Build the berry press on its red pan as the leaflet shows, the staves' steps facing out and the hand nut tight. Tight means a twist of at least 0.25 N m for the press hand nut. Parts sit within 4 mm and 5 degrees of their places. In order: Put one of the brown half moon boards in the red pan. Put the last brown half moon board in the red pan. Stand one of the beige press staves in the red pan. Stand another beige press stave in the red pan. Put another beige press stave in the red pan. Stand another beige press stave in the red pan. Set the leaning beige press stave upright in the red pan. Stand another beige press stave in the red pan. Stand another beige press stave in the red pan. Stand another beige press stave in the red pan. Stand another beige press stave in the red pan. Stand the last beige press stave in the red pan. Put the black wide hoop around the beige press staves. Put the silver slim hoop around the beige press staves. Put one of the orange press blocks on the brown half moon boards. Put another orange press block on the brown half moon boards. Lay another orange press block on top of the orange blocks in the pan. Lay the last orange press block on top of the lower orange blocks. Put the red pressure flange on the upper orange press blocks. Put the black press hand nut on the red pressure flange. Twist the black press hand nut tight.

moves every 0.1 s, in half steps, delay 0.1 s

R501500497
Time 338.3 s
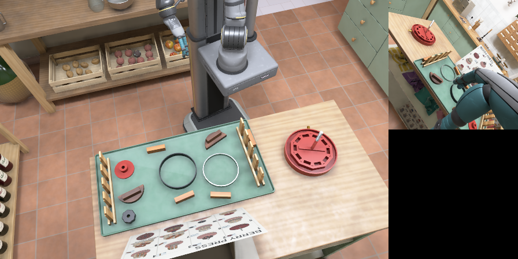C557 R475702470500600500542500409081t513490603i518589604m503589605e527667533

R501494497
R501480497e500482500
R499462498e499464498
R499446498e499450498
R499438498e499446498
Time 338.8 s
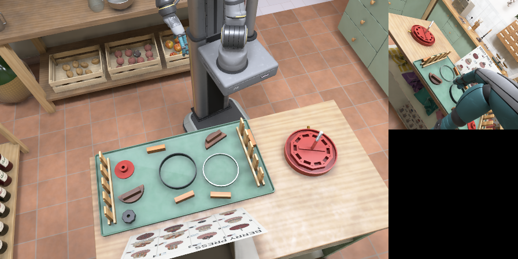C557 R475699470500600500542500409081t513490603i518589604m503589605e527665533

R501440497e499446498
R501452497e500446500
R500470496e501458502
hold
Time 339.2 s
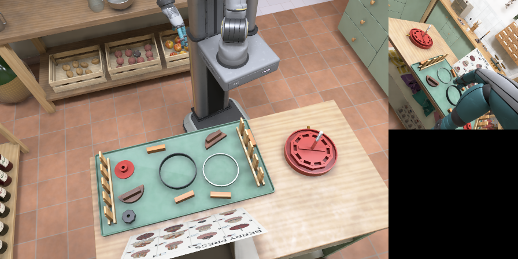C557 R475690470500600500542500409081t513490603i518589604m503589605e527656533

hold
R501498497
hold
hold
B502499496
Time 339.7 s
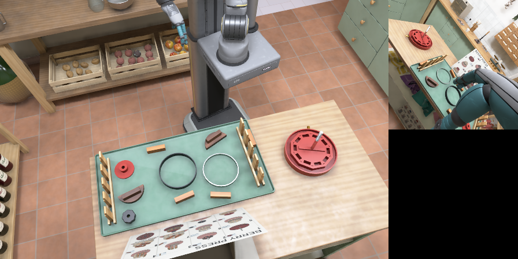C557 R475688470500600500542500409081t513490603i518589604m503589605e527653533

B511496483
B522493465
B530489450
B533487444
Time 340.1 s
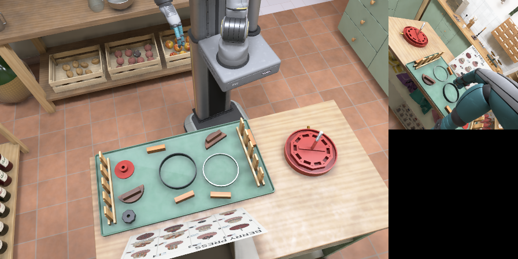C557 R473688467500600500536500407081t513490603i518589604m503589605e528653528

B531488449
B524492461
B512496480
hold
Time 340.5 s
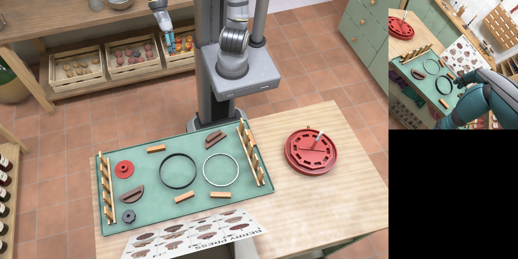C557 R467688462500600500523500403081t513490603i518589604m503589605e530653514

hold
hold
hold
hold
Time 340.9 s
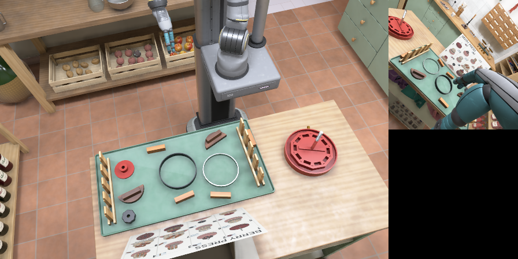C557 R467688462500600500523500403081t513490603i518589604m503589605e530653513

hold
hold
hold
Ri501500500
Ri502500500m501500500
Rm502500500
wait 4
R509506484501498497500t500501500i500496501m500498500
R516516468500494496500t500507501i500490501m500493500
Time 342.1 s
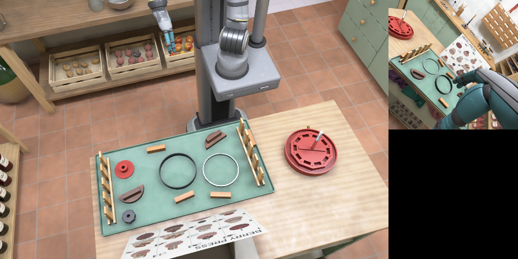C557 R467688462500600500523500403081t513490603i520589604m505589605e530653513

R529540446502490493500t500512501i500486501m500488500
R539562429503486492500t500515501i500488500m500488500
R547582420503484490500t500512500i500489500m500488500
R549594415503484490500t500511500i500489500m500488500
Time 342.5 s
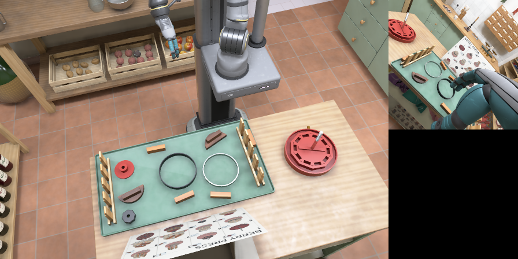C557 R470693456503600501527500404063t513501605i520575606m505578605e529653512

R551600414505484490500t500506500i500496500m500488500
R552602412505484490500t500505500i500495500m500495500
R552604412504482488500t500504500m500496500
R552604412504482488500t500504500
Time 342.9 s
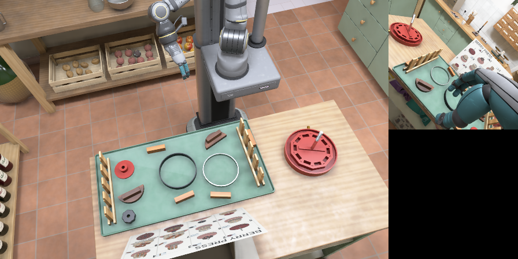C557 R479709442509600504537501407042t513511605i520566606m505565605e526651507

R552606412505482490500t500501500
R550606412505484490500t500507499i500496499m500496499
R549606415503484492500t500502500i501500500m500499500
R546604418503486492500i500501500m500501500
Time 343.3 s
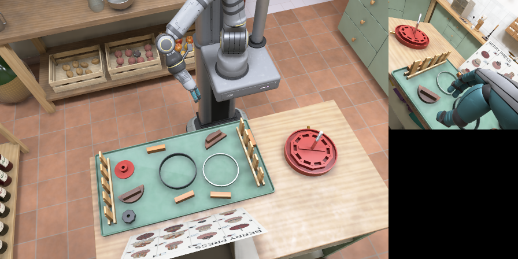C557 R488726428515598508546501411035t513515604i520562605m505562605e521648490

R543604422503486492500t500498500
R540604427503486492500t500499500
R537604434503488492500
R532602445502490495500
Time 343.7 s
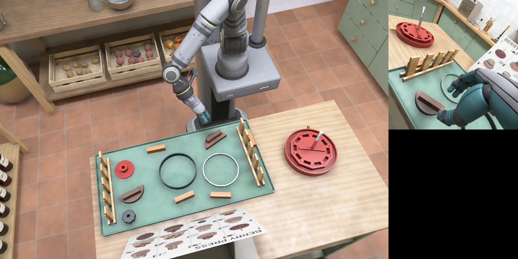C557 R495743415519597513554501416035t513516604i520563605m505563605e521652466

R523590459500494496500
R513574473499496498500
R508546486499498498500
hold
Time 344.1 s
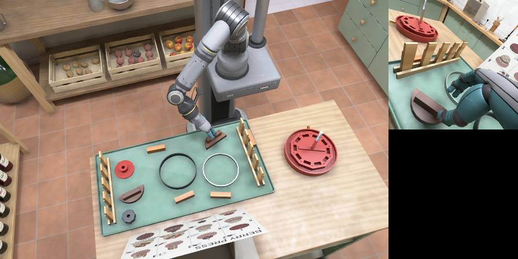C557 R499759408521597515557501418035t513516604i520563605m505563605e520660450

R501508497
hold
hold
hold
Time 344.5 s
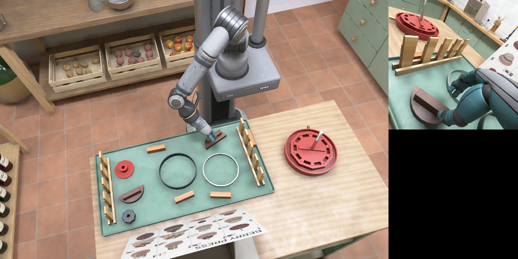C557 R500762407521597515558500418035t513516604i520563605m505563605e519661448

R499510498
R497522499
R497532499
R497536499
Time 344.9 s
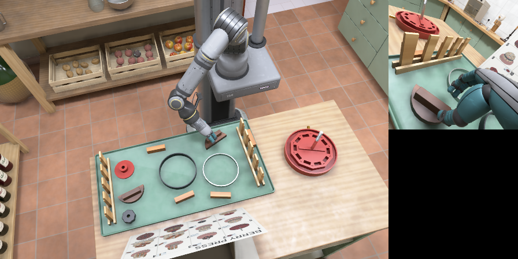C557 R500764407521597515558500419035t513516604i520563605m505563605e519662447

R497536499
R498530501
R500520500
hold
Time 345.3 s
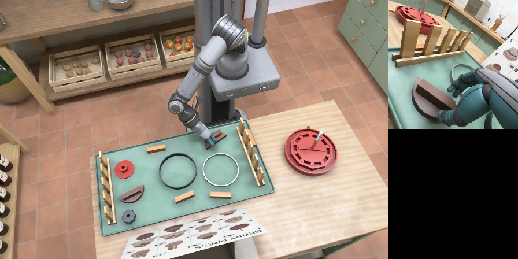C557 R499769407521597515558500419035t513516604i520563605m505563605e517665443

hold
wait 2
Rt500505500i500495500m500495500
hold
Rt500505500i500495500m500495500
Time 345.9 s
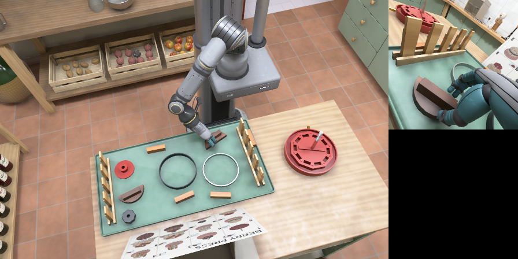C557 R499770407521597515558500418033t513517604i520562605m505562605e517666443

Rt500504500i500495500m500495500
Rt500504500i500495500m500495500
Rt500504500i500494500m500495500
Rt500504500i500494500m500495500
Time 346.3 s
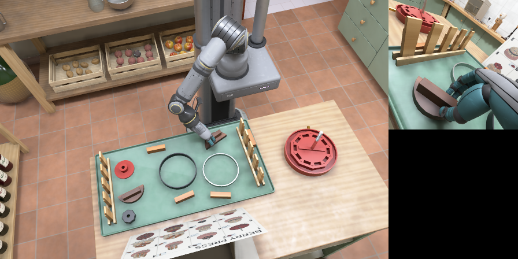C557 R499770407521597515558500418021t513522604i520555606m505556605e517666443

Rt500504500i500494500m500495500
Rt500504500m500495500
Rt500501499i500498499m500499499
Rt500507498i499496498m500498498
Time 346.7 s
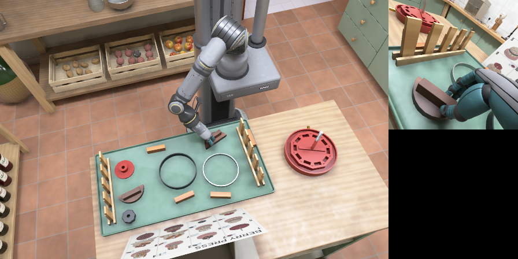C557 R500770407521597515558500418013t513525605i520550606m505551606e517666443

Rt501512496i499494497m500496497
Rt501515496i499493498m500494498
hold
R499494498
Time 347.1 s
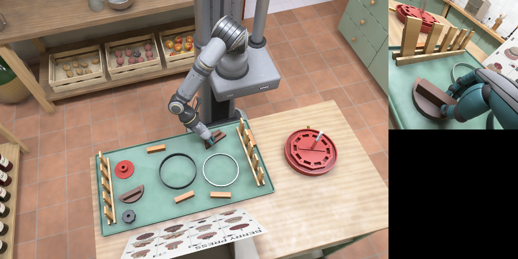C557 R499770407521597515558500418012t513526604i520550605m506550605e517666443

R499484498t501513496
R499470498m499494497
R500456500
R500452500
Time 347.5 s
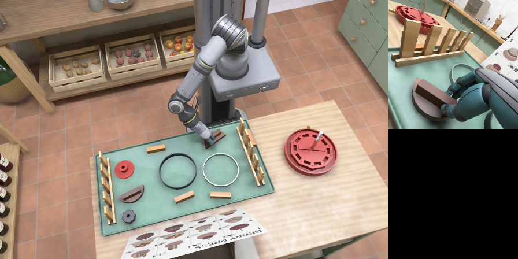C557 R499768407521597515558500418012t513526604i520550606m506550605e517665444

R500456500
R500468500
R500480500
hold
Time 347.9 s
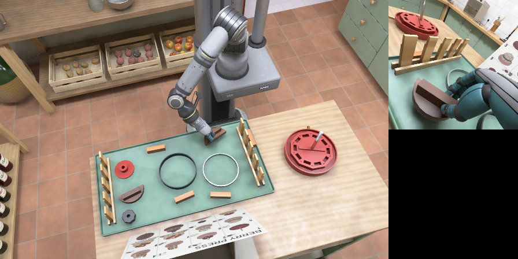C557 R499761407521597515558500418011t513526604i520550606m505550605e519661448

hold
hold
hold
R500480500
R502458499500502500500
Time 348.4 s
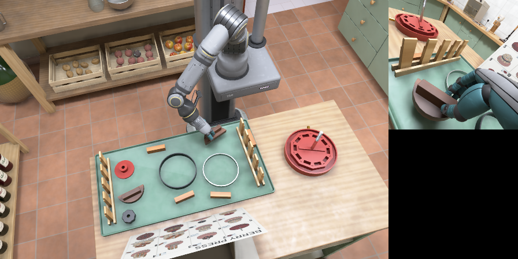C557 R499760407521597515558500418011t513526604i520550606m505550605e519660449

R507426497
R514404492500504500500
R527388487500506500500
R547388482502510499500
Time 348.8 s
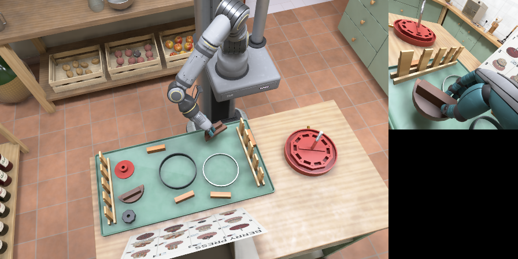C557 R500750407521597515557500418011t513526604i520550606m505550605e521656456

R573404472501518497500
R597428463501524497500
R617450458501528497500
R628462460501530497500
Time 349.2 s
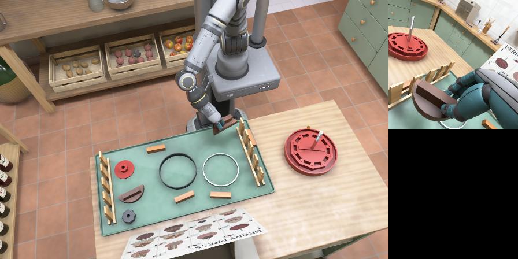C557 R511734403523596513550500413011t513526604i520550606m505550605e524650472

R635468466501532497500
R639470471501532497500
R640470479501532497500t502513496i498492497m500495498
R640470485500534496500
